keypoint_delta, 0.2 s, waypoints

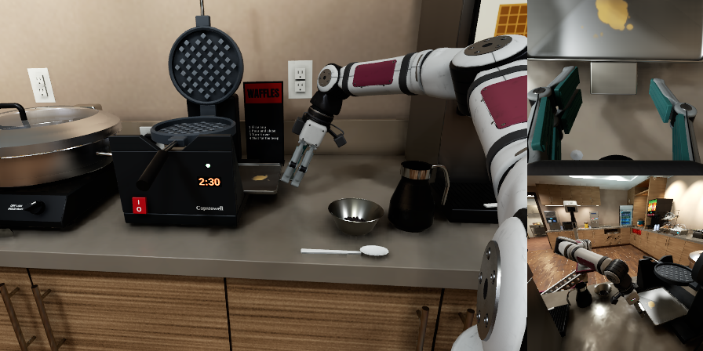R 63 316 850, -41 91 5, 11 -1 99, 75. Camera 371, -1 35 94, 100 3 0

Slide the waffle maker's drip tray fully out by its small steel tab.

R501492499501501501501501501
